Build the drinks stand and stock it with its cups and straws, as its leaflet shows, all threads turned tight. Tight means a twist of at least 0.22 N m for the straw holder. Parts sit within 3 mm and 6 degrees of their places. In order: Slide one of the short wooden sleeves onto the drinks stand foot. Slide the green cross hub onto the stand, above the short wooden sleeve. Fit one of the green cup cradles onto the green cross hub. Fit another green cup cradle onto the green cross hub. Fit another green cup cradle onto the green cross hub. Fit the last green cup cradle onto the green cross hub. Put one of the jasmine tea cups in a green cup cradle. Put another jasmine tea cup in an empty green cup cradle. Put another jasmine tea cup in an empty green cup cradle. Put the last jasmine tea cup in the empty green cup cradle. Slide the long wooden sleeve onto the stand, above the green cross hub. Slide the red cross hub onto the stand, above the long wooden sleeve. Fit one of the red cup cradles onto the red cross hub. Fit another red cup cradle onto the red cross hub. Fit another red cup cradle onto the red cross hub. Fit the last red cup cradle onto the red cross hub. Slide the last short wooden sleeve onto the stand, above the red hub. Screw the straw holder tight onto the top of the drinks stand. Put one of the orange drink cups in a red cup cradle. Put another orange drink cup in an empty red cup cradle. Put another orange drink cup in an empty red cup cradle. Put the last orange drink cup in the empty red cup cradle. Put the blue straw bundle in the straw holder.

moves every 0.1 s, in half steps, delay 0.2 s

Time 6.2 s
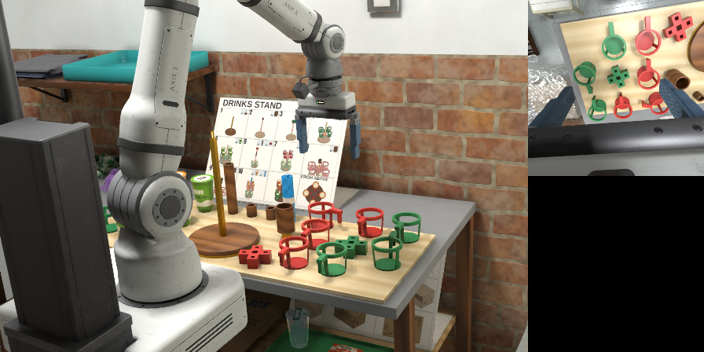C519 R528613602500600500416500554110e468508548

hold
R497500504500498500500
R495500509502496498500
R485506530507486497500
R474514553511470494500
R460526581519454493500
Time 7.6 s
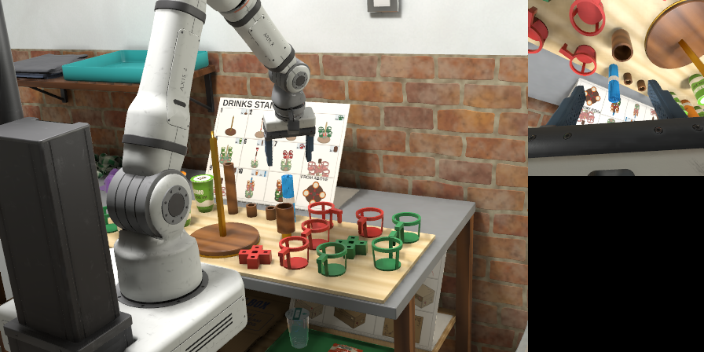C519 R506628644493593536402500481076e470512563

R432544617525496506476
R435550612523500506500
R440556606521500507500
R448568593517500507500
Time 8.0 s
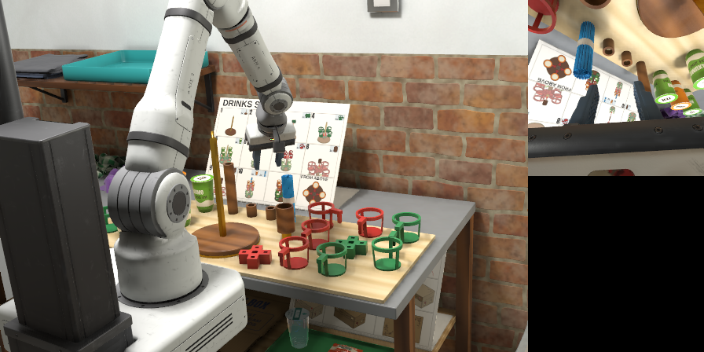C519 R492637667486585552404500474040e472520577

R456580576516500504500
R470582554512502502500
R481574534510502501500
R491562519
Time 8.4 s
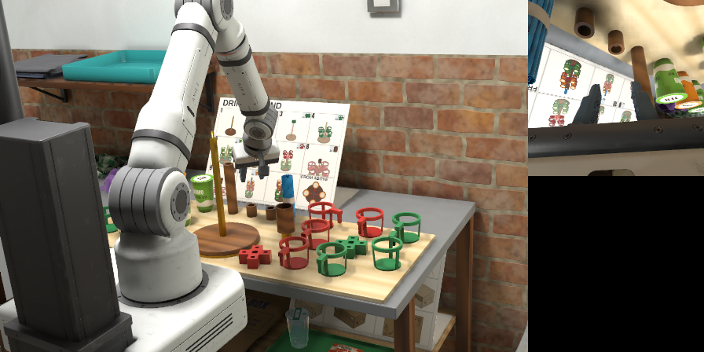C519 R482652685483578560404500473039e472532594

R497552508504500503500
R499534504
R500514502502500500500
hold
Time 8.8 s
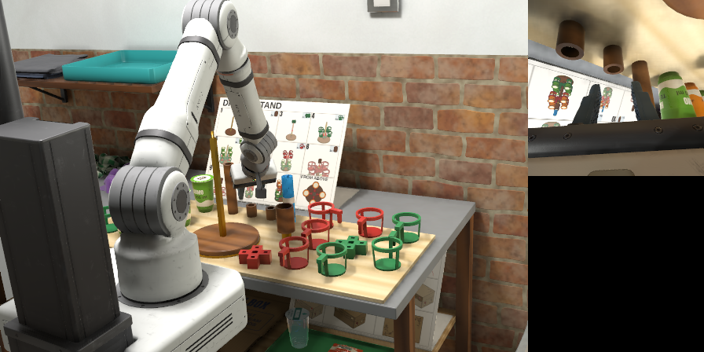C519 R480665688483576563404500474039e473542603

hold
R500502500
R500512500
R500524500
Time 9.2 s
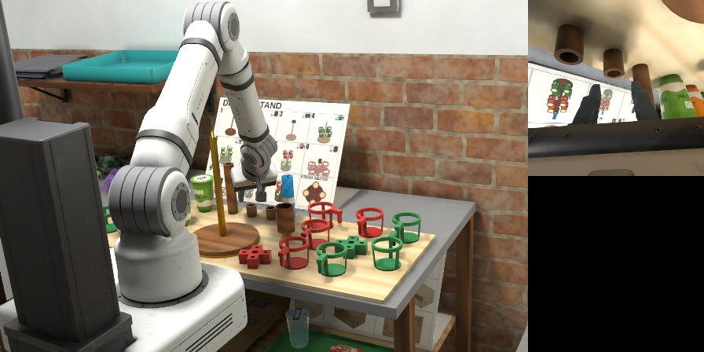C519 R480665689483575564403500474039e473543604

R502536500
R502540502
R500532500500502500500
R500516500500502500483
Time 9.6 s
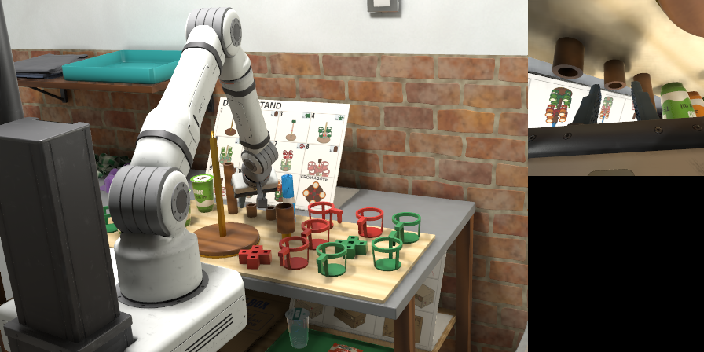C519 R480671689483575563403500474039e474546606

R500506498
R500502500
hold
hold
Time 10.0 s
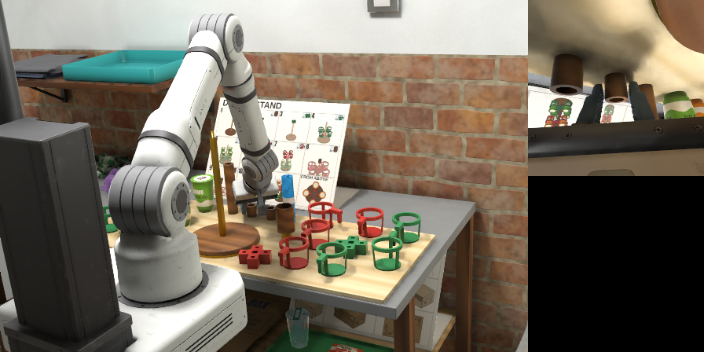C519 R480674689483575564403500475028e475549608

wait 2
R500492500
R500484500
R500472498
R500460498
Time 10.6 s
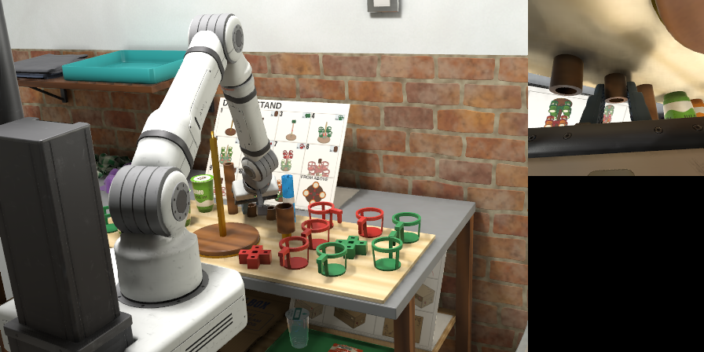C519 R480674689483575564403500475027e474549608

R498426498500498500500
R499392496500496500500
R495372491500494500500
R492372487500494500500
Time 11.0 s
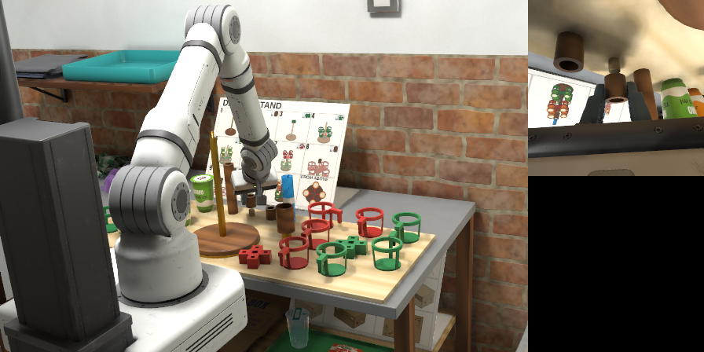C519 R480665689483575564403500474027e473543604

R488374484500492500500
R485374478500488500500
R481378465500482500500
R475382454500478500500
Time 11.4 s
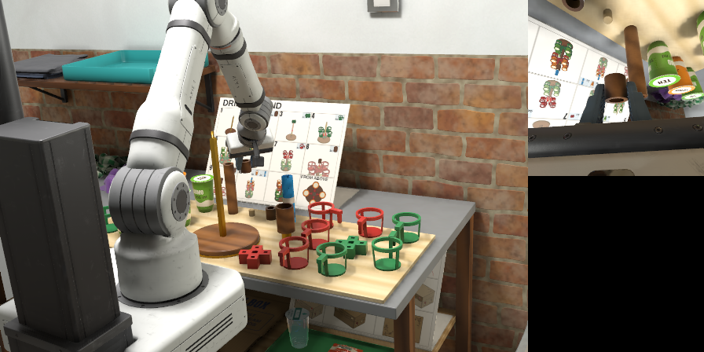C519 R479639686481575563405500470027e469527590

R467390438500468500500
R460398427498456500500
R462410417498442500500
R464424414500432502500
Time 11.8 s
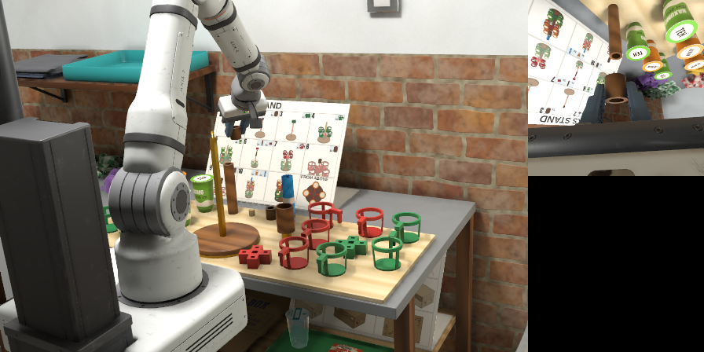C519 R474615677472575560410501456027e464515573

R466450404500430502500
R470476401500436500500
R476498418500452500500
R484512445500470502500
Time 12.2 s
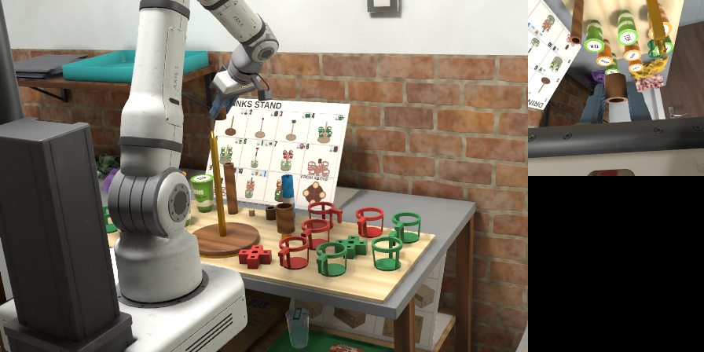C519 R467600659450576542437501422027e462510561

R492516473500484502500
R496514489500492500500
hold
R498504500
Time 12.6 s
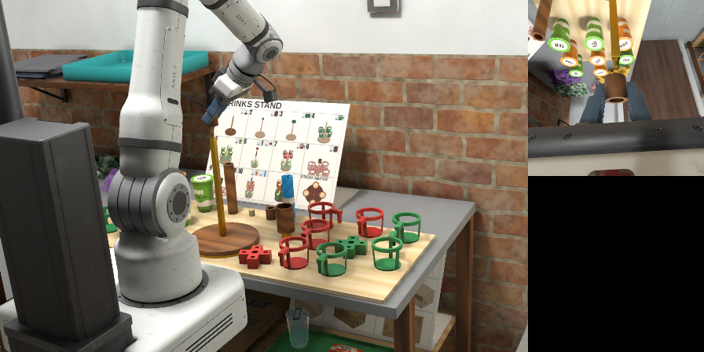C519 R463601647441575529457501410027e462509559

hold
R500500500
hold
R500504500
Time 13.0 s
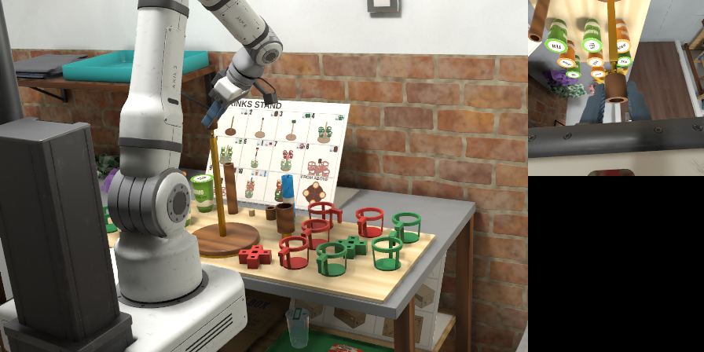C519 R463602646441576528459501409027e462509559

R500510500500500502500
R500518502
R500524502
R500528500
R500528498
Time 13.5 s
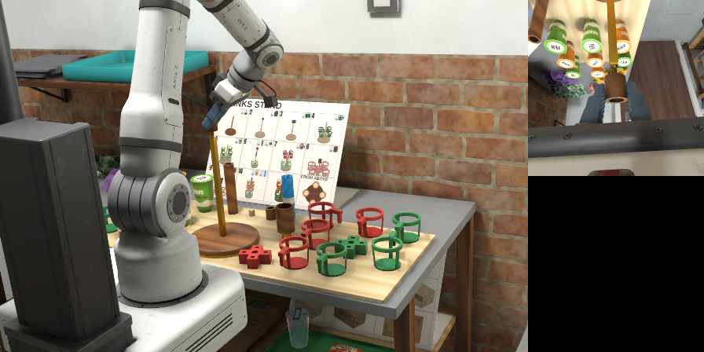C519 R463604647440575528459501409027e463510560

R500528500
R500530500
R500532500
R500534500
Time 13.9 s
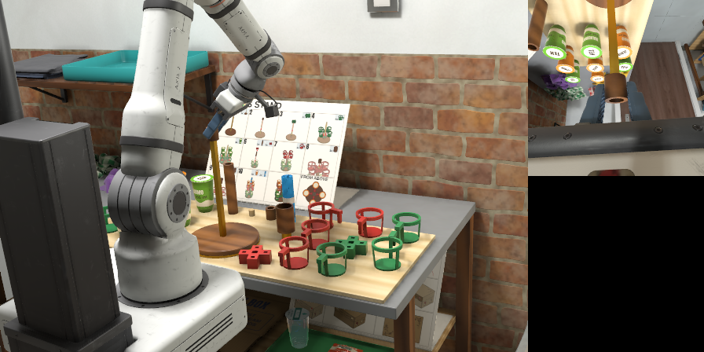C519 R463609647440575528459501409027e464511563

R500540500
R500546500
R500554500
R500560498
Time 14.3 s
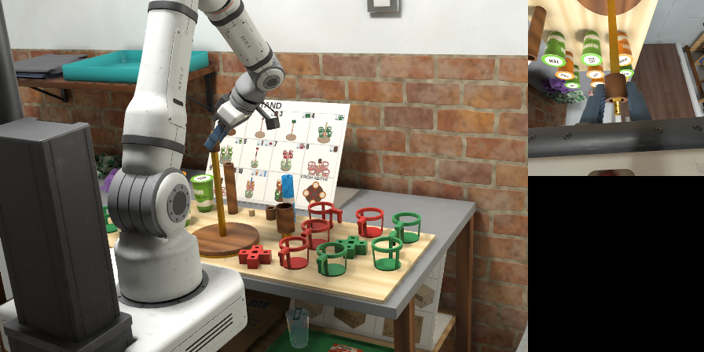C519 R463617647440575528459501409027e466513567

R500568500
R500576500
R500588500
R500594500
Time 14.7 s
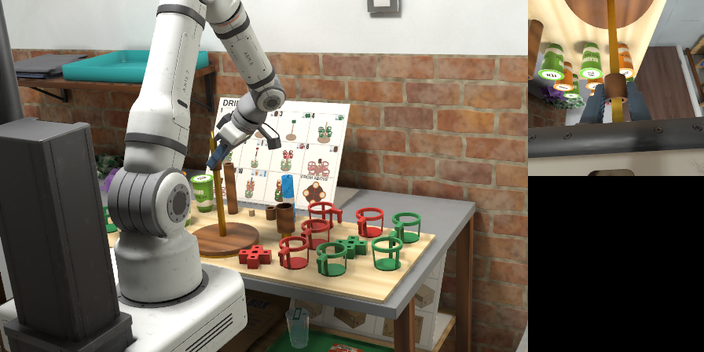C519 R463629647440575528459501409027e469517574

R500592498
R500586498
R500576498
R500568500
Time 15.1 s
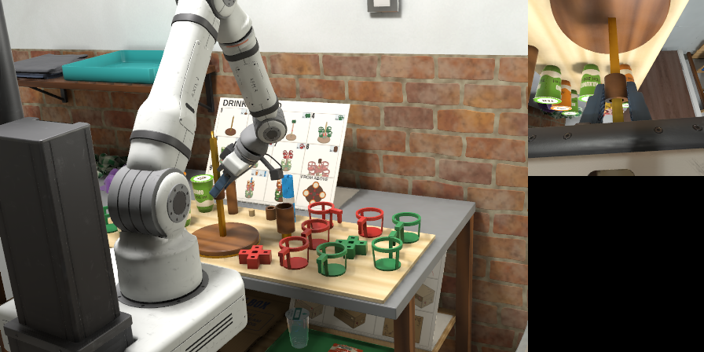C519 R463647647440575528459500409027e475526585

R500558500
R500552500
R500544500
R500536500
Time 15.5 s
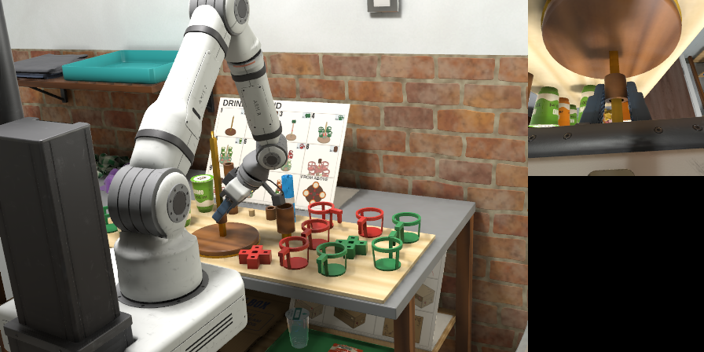C519 R463662647440575528459500409027e479535594

R500522500
R500512500500500500512
R500506500
hold
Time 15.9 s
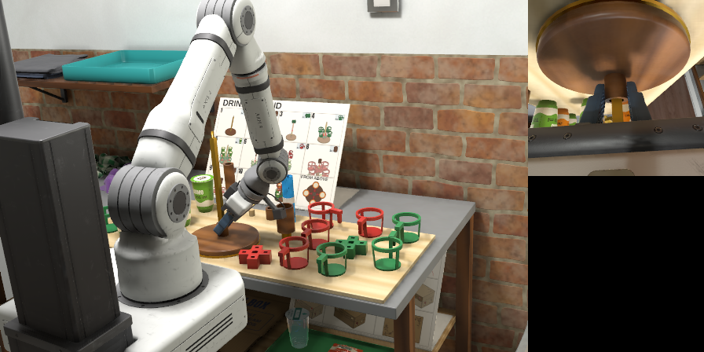C519 R463669647440575528459501409027e481540598

hold
hold
hold
hold
R505494497
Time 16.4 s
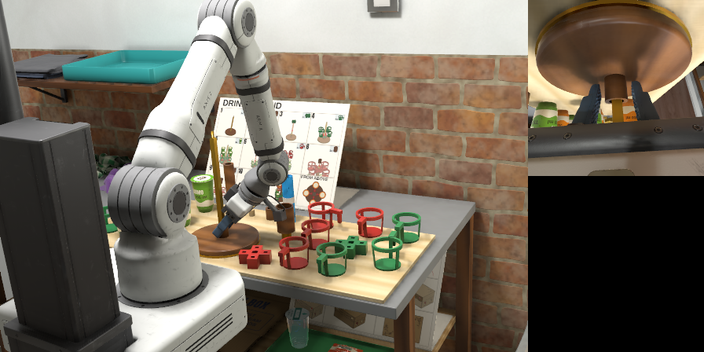C519 R463670647440575528459501409039e481541598

R511486494
R522476489500502500500
R537468483498508500500
R566458467498526498500
R594454451497546495500
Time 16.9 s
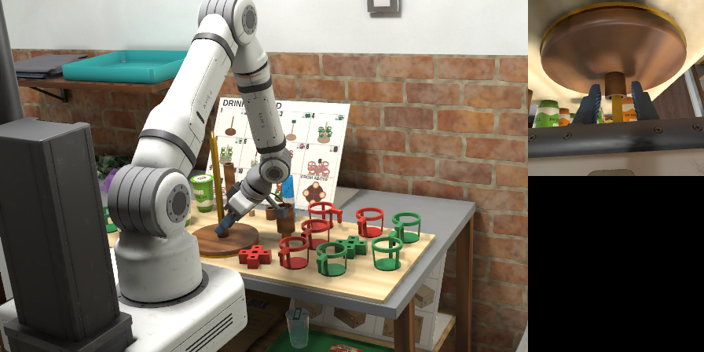C519 R465668646440575528458500409039e482539596

R614460440495562493500
R623470437491572491500
R626482440487582490500
R628488442483588489500
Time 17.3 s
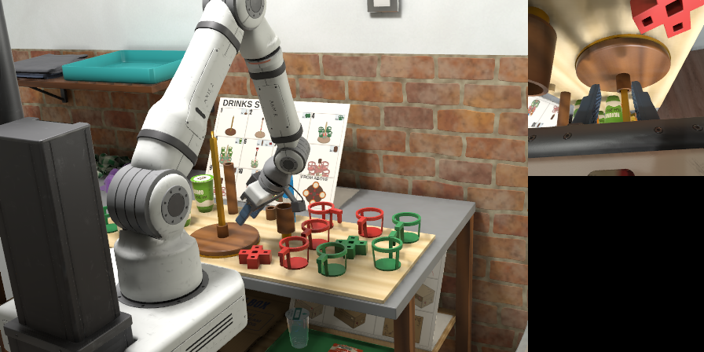C519 R482659637452577542434500425039e487529582

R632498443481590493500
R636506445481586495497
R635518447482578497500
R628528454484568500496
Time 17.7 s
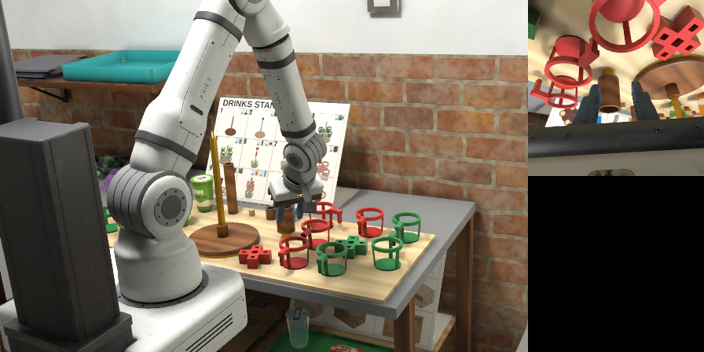C519 R508656625486584552403500475039e489522569

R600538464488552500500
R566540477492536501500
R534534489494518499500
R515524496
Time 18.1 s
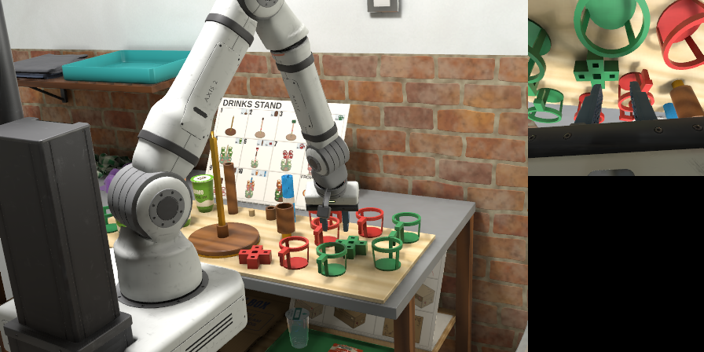C519 R533662615509589544402499522035e496525566

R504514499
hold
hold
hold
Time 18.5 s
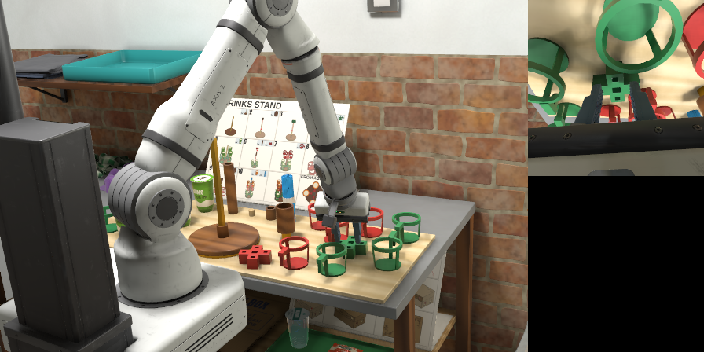C519 R537667614513590541404500530035e500529568

R500510500
R502522500
R502534500
R502538500
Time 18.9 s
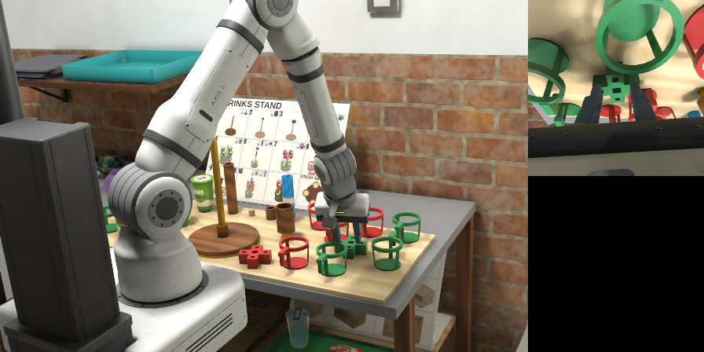C519 R537668614513590541404500530035e501529568

R500528500
R500514502500500500482
R500504500
R500502500
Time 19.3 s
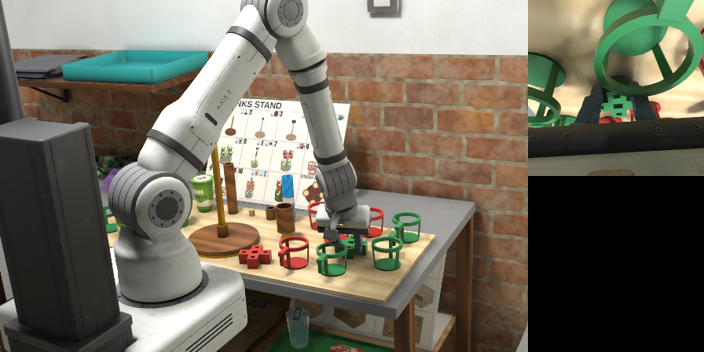C519 R538674614513590541404500530035e505534571

R500502500
hold
hold
hold
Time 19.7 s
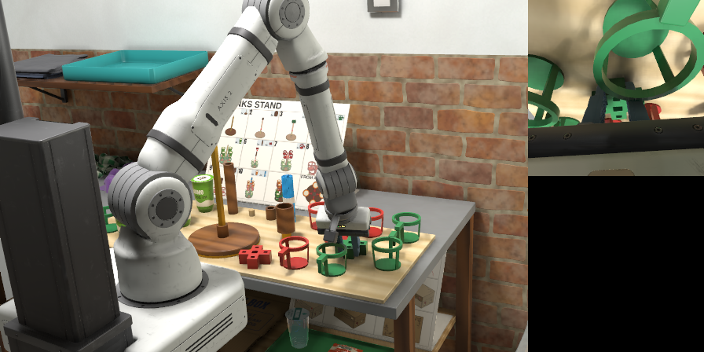C519 R538675614513590541404500529024e505535572

hold
R500494500
R500484500
R500458500
R496434499
R496414501500498500500
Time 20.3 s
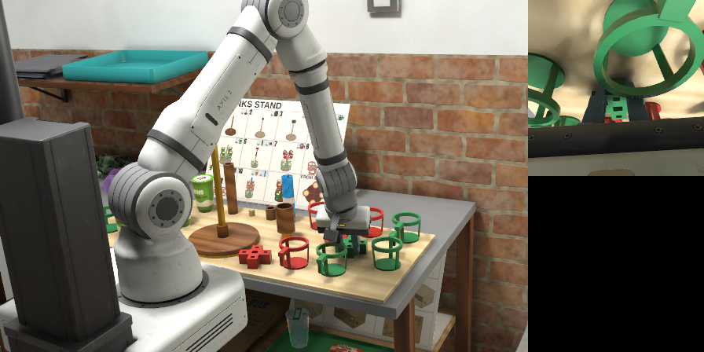C519 R538674614513591541404500529024e504534571

R493408503500496500500
R489404504500494500500
R485400506500492500500
R476390511500488502500
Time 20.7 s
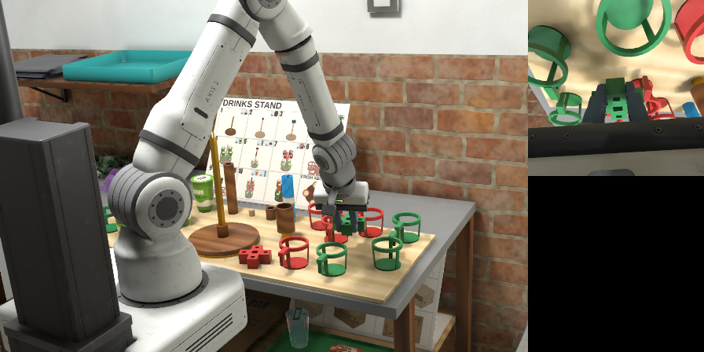C519 R537658614512590541404500528024e495523564

R465382515500484502500
R450380521500476500500
R433384526500470500500
R415396538500460500500
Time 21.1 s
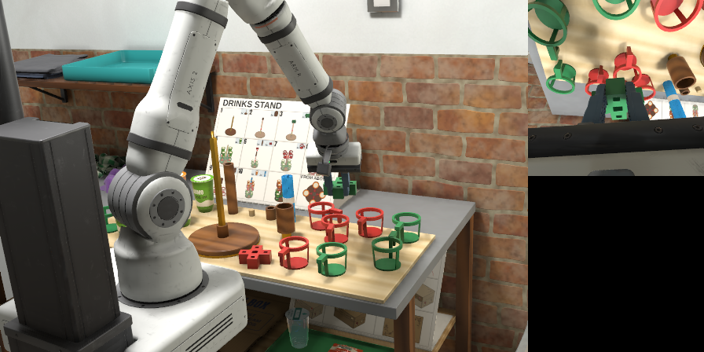C519 R532636616509590542402500520024e480512554

R400408546500450502500
R389422550500438502500
R383430551500428502500
R379440553502420500500
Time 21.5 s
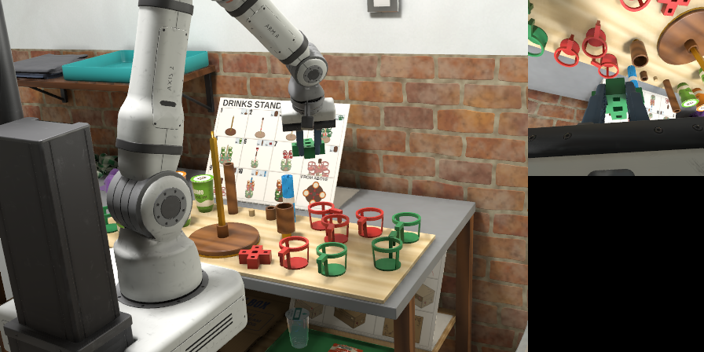C519 R516615623498591542400501494024e464506546

R375450552502418502500
R373466554502422502500
R375482552500430502500
R399498542502444502500
